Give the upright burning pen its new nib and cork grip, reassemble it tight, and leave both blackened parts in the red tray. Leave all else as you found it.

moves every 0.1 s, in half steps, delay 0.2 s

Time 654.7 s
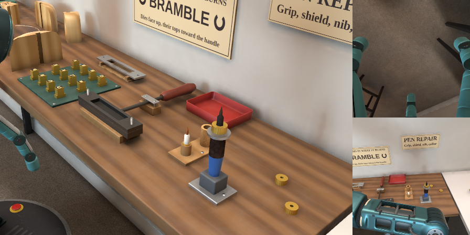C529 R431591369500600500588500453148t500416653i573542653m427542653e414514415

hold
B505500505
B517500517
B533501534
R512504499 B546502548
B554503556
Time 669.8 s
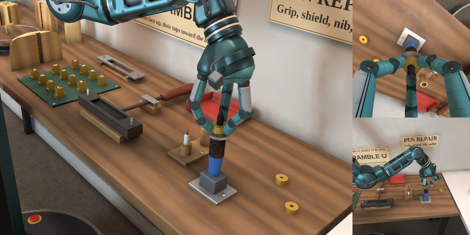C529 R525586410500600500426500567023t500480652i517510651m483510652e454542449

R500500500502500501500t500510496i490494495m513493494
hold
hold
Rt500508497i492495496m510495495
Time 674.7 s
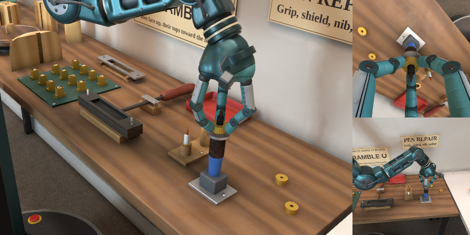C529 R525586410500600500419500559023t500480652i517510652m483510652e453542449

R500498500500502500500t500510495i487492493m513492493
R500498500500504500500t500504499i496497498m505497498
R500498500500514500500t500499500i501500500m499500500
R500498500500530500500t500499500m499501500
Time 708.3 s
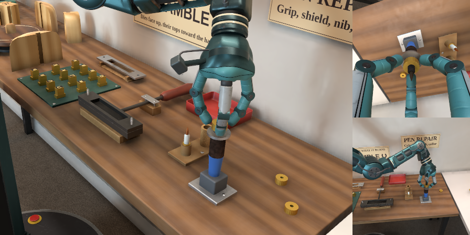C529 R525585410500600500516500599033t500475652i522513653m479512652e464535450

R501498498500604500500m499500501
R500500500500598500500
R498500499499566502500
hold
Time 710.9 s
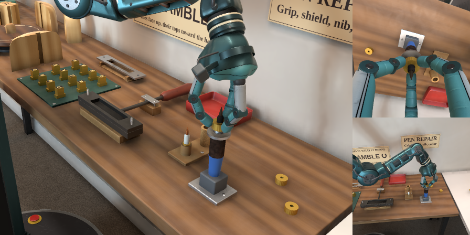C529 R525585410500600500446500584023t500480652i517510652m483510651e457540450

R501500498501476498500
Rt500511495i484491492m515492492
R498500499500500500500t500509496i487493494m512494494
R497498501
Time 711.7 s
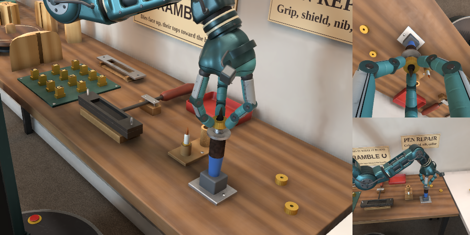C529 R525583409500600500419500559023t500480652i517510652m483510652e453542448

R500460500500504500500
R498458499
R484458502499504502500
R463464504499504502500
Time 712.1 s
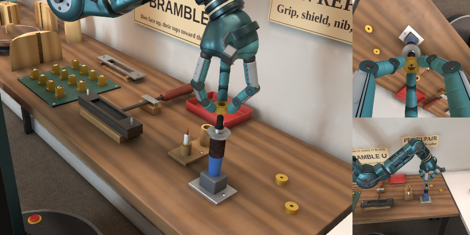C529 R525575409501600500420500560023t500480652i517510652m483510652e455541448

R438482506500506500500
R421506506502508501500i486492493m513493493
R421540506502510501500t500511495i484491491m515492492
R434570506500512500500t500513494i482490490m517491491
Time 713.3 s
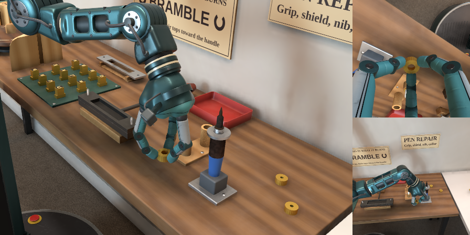C529 R500607412499600501433499575023t500480651i517510652m483510651e432551458

R499542502
R500528500
R500514500t500511495i484491492m515492492
R500504500500502500500t500509496i487493494m512494494
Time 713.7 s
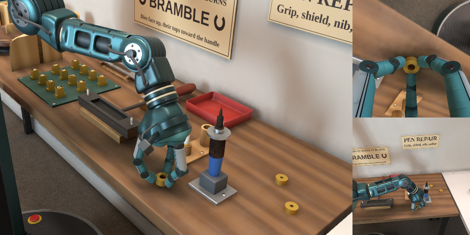C529 R500619412499600500435499576023t500480652i517510652m483510651e432551458

Rm512494494
Rm512494494
Rt500507498i490495496m509495496
R500500500t500502499i497498499m503498499
Rt500499500i501500500m499500500
hold
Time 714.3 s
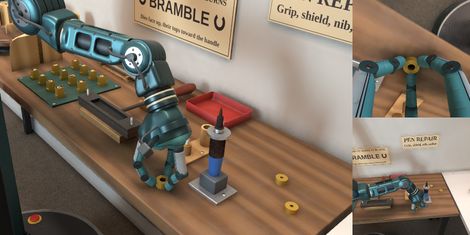C529 R500620412500600500436500577023t500480652i517510652m483510652e433551458

Rt500498500i501501500m499501500
Rt500498500i502501500m498501500
Rt500497500i503501500m497501500
Rt500498500
Ri502501500m498501500
Rt500499500i502501500m498501500
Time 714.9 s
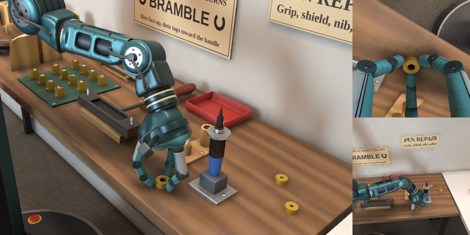C529 R500620412499600500436499577029t500477652i520511653m481511652e433551458

Rt500499500
hold
R500494500
R500470500
R500442500
R502418501500502500500t500499501
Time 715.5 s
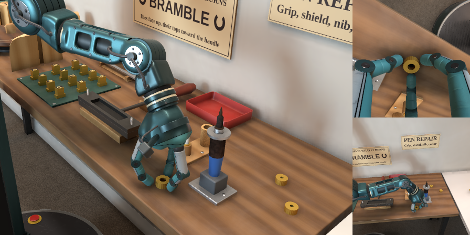C529 R500619412499600500436499577035t500475652i523513653m478513652e433551458

R503402499500506500500
R507396499500510500500t500499500
R512394499500512500500
R517396497502512501500
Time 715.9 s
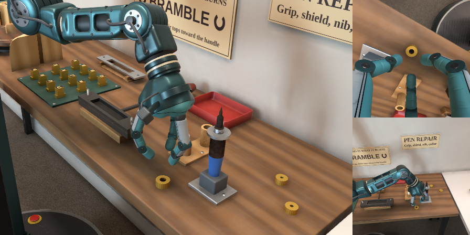C529 R501601412500600500438500579036t500474653i523513653m478513652e432551458

R526398496502512501500
R539404495500514500500
R554416496499514502500
R572444495501512503500
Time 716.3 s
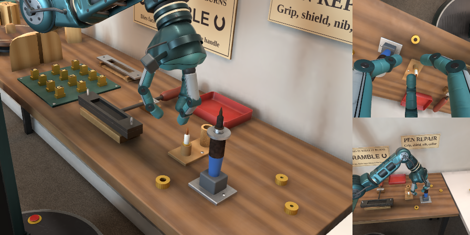C529 R505579411501600500446500584036t500473652i523513653m478513652e440549455

R581476494502510501500
R572506495500506500500
R553528495498504499500
R528548497
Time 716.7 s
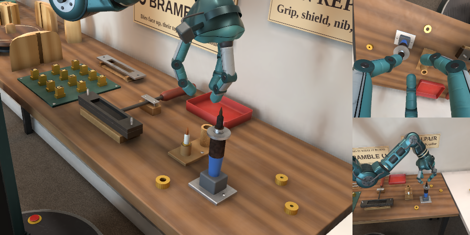C529 R520570410500600501453499588036t500473652i523513653m478513652e455541450

R509558500
R499552502
R497538501
R500520500
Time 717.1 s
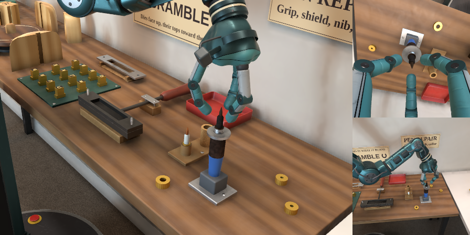C529 R525580409500600500454500589036t500473652i523513653m478513652e459539450

hold
R500500500
hold
hold
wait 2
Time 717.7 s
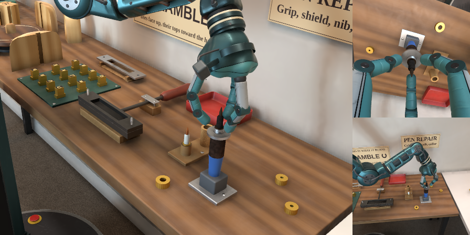C529 R525583410500600500454500589036t500473652i523513653m478513652e457540450

R498498499
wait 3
Rt500505500i495497500m503498500
hold
Rm503498500
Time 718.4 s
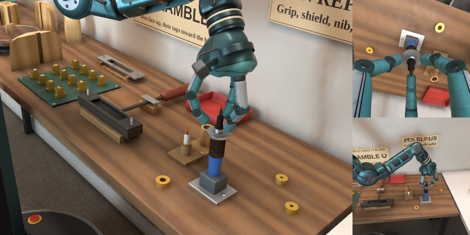C529 R525583409500600500454500589036t500473652i523513653m478513652e457540450

Rt500505500i495497499m504498500
Ri495497500
Rt500505500m503498500
Rt500505500i496498500m504498500
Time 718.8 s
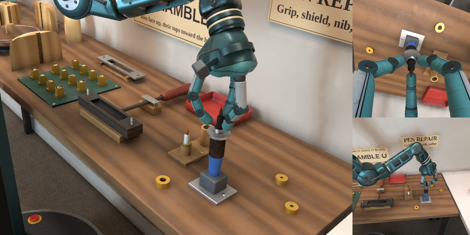C529 R525583409500600500454500589026t500479652i518510653m481511652e457540450

Rt500505500i495497500
Rt500505500m504498500
Rt500505500i495497500m504498500
Rt500503500i499500499m504498500
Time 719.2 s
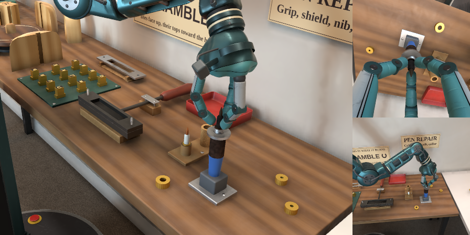C529 R525583409500600500454500589015t500485652i513507653m485509652e457540450

Rt500499500i500500499m504498500
Rt500503499i496498498m502499499
Rt500507496i490494495m506496496
Rt500510496i488493494m508495495
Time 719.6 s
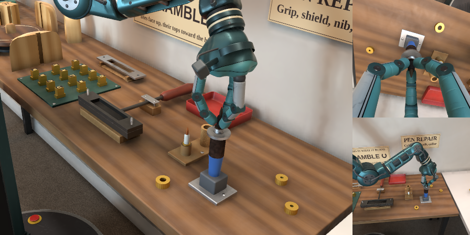C529 R525583409500600500454500589010t500487653i511507653m488507653e457540450

Rm509495495
R499492502t500508496
R499478502
R502466501
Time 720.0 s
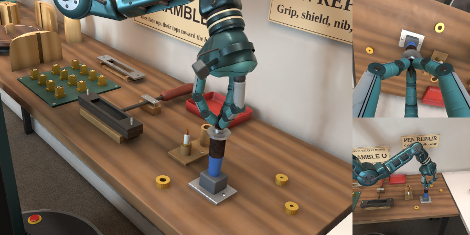C529 R525583409500600500454500589007t500489652i510506652m488507652e457540450

R502458501i490494495
R501456512503500499500
R505462533504496500500
R510472561510492498500
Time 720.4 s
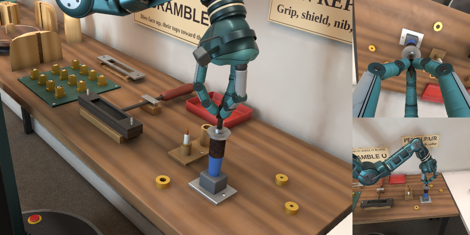C529 R525577410500600500454500589007t500489652i510506652m488507652e458539450

R514482587514488498500
R515490605517484497500
R517496610519482495500
R517500610520480494500t500508496i489493494m510494494
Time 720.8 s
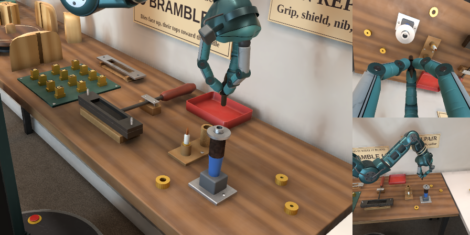C529 R527571421502600506449496586007t500489652i510506653m488507652e460539453

R518504608523480493500
R519510607523480493500
R519518607523478493500
R517528606523478493500i490494494m509495495
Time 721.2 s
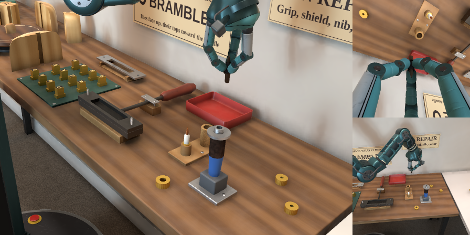C529 R531570445505598521437487577007t500489652i509505653m489507652e459540459

R516538603522480494500t500509496i489493494m510494495
R515552594522482494500t500510495i488492492m511493493
R514568583522482494500t500511494i486491491m513493492
R511582564520482494500
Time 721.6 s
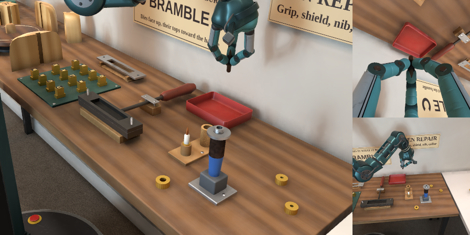C529 R535576468505593537425479563007t500489652i509505653m489507652e458542464

R509592543516486494500i487492492
R505586524511490494500i487492492
R502566510509494495500
R500540500
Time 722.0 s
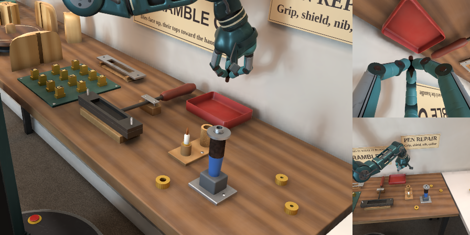C529 R538592483502587550417474550007t500489652i509505652m489506652e456543466

R499518497
R499504497t500507497i491494495m508495496
Ri491494495
Ri491494495
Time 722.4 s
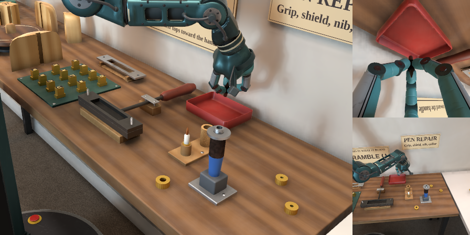C529 R538602485502585553415473546007t500489652i509505652m489506652e456543466

R500508500t500508496i491494495m509495495
R500524500500498500500
R500536500
R501544498
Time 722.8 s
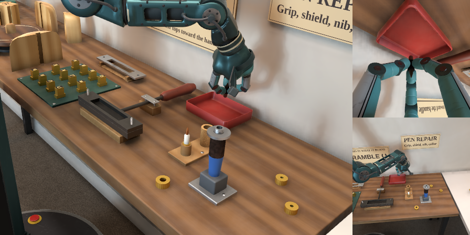C529 R538602485503585553415474546007t500489652i509505653m488507652e456543466

R501540498
R500530500
R500518500
hold
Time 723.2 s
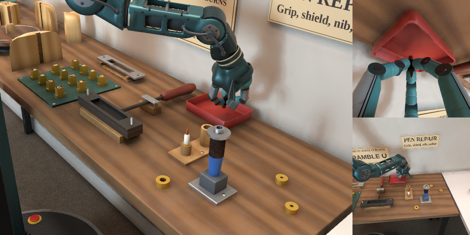C529 R538611485502585553415473545007t500489652i509505653m488507652e458542466

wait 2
Rt500504498i495497497m505497497
Rt500501500i499500500m501500500
Rt500499500i501500500m499500500
Rt500498500i501501500m499501500
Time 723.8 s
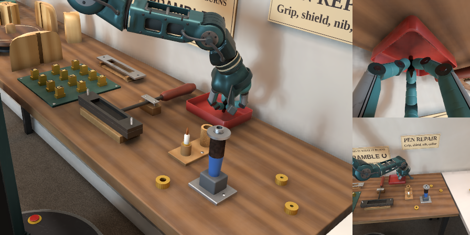C529 R538613485502585553415474546008t500488653i510506653m488507652e459541466

Rt500498499i502501499m498501499
Rt500497500i502501500m498501500
Rt500492500i508505500m493504500
Rt500487500i512507500m488507501
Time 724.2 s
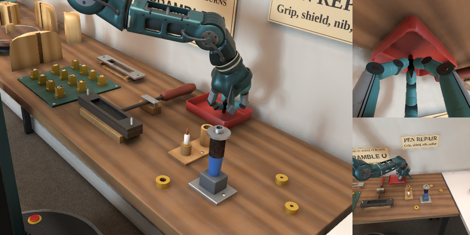C529 R538613485502585553415474546012t500486652i512507653m487508652e459541466

Rt500483500i516509500m484509501
Rt500486500i513508500m487508500
Rt500491500m493504500
hold
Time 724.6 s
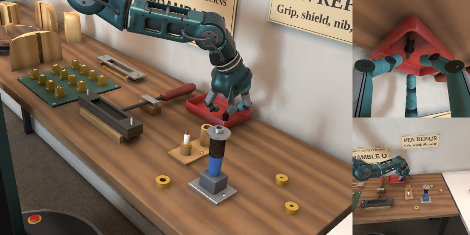C529 R538613485502585553415474546042t500471653i524514653m474515653e459541466

hold
hold
hold
hold
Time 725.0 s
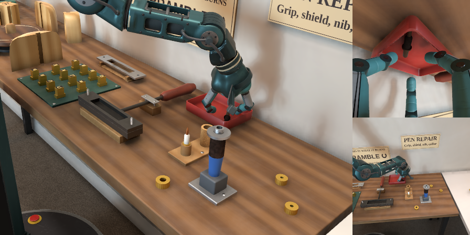C529 R538613485502585553415474546054t500465653i530517653m470518653e459541466

R500484500
R500458500
R500430496497502501500
R498410486492508503500
R494406469487512505500
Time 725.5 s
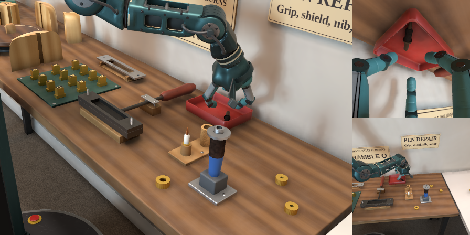C529 R538607484502585553415474546054t500465653i530517653m470518653e457542466

R490414449484514506500
R488430429482516507500
R488444414482518507500
R487458407480520506500
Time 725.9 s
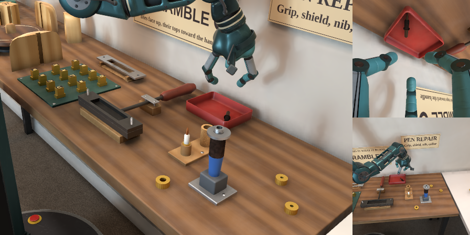C529 R537589476504590544421476556054t500465653i530517653m470518653e455543466

R485470401479520508500
R484480399479520508500
R485486400477520507500
R485492400477520507500
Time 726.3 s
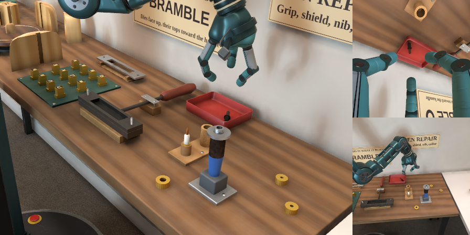C529 R533581456505595530431482570054t500465653i530517653m470518653e456543462

R484496399480520506500
R482500396480518506500
R484502397480518506500
R486506402482516505500
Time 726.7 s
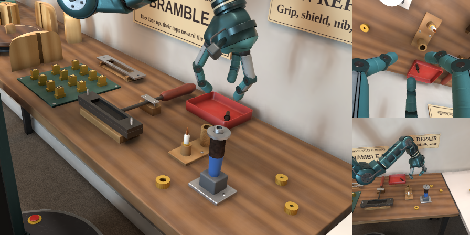C529 R529579434504599514443490582054t500465653i530517653m470518653e457542457

R487514411485512504500
R489524432488510503500
R494536460
R497540483496502500500
